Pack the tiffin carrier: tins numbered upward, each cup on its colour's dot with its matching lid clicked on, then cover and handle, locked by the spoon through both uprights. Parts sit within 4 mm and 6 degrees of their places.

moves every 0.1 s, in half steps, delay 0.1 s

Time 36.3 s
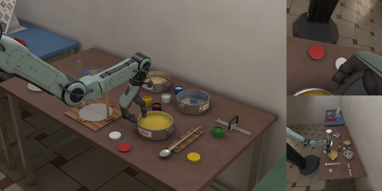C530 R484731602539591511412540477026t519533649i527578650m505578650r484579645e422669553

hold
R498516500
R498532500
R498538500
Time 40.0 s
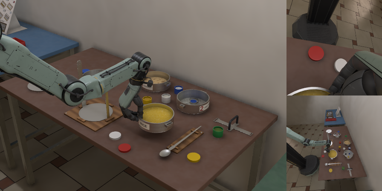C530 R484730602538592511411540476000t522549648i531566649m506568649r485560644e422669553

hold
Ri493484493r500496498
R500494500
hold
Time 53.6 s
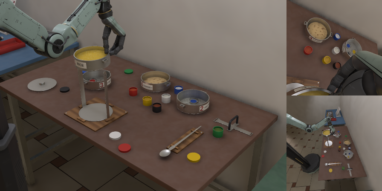C530 R451674655467591474587540528000t519549649i527567649m504567649r484559643e399637590

R502540494
R500536498
R500520500500500502500
hold
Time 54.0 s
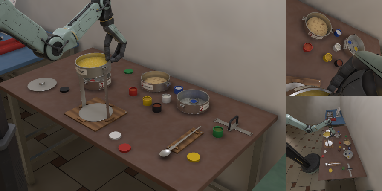C530 R451682654466590474587540527000t519548649i527567650m504567649r484559643e398639588

hold
hold
R490496503498496506500
R479496509496492508500
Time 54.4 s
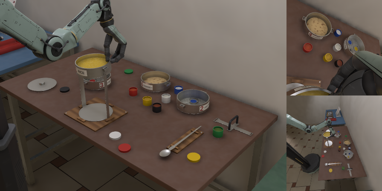C530 R450682654466590474587541528000t519548649i527567649m504567649r484559643e398639588

R484496507496492506500
hold
R500496498500500504500
hold
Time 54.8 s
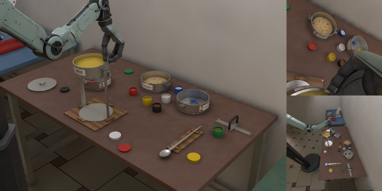C530 R448682655466589471585543530000t519549649i527567650m504567649r484559643e398638589

R502496498
R502500500498500504500
R502504502
R502508500498502504500
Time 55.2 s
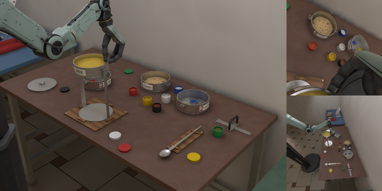C530 R449683655465589471585543530000t519549649i527567649m504567649r484559643e398638589

R502510500
R500512500
R500512498
R498506498
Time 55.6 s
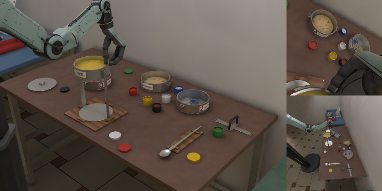C530 R449686655464589471585544529000t519549649i527567649m504567649r484559643e398638589

hold
R500496500
hold
hold
R500506500e500510500
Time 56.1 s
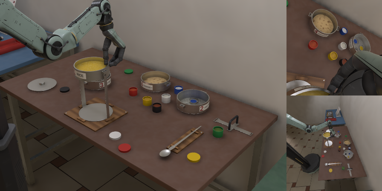C530 R449687655465589471585543529000t519549649i527567649m504567649r484559643e398638589

R498522500e500526500
R498536500i499476489m501494498e500538500
R500538500e502538500
R502530500e502532500
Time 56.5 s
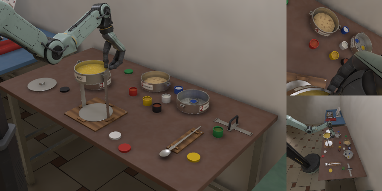C530 R449695655465589471585543529000t520549649i529567650m505567649r484559643e398647589

R502512500e502514498
R500498500
hold
hold
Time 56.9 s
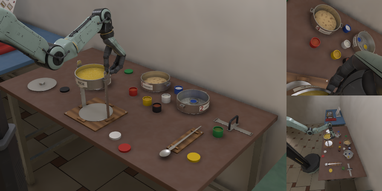C530 R449697655465589471585543529000t520549649i529567650m505567649r484559643e398649589

hold
R500518498500498504500
R498540498
R498560498498498502500
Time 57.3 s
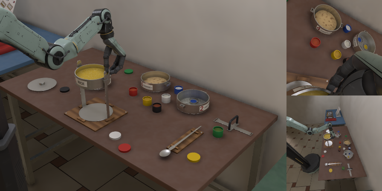C530 R449702655464589471585544530000t520549649i529567650m505567649r484559643e398649588

R498570500
R498578500t506531485i497477489m501494497
R500582500
R500580500
